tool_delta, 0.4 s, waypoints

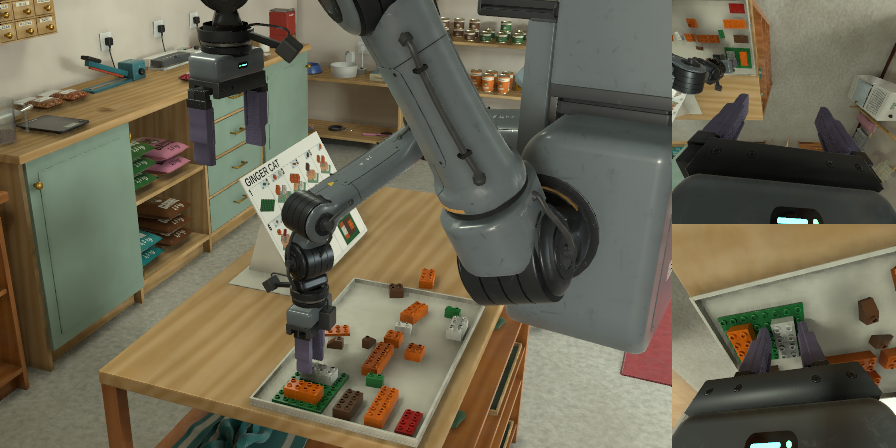R -44 785 1244, 0 100 0, 41 0 91, 38. L -136 298 991, 0 100 0, -53 0 -85, 94. Base. Camera 831, 0 38 92, 100 0 0

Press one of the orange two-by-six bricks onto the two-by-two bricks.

R433482472500500498540 L500500500 B500500500
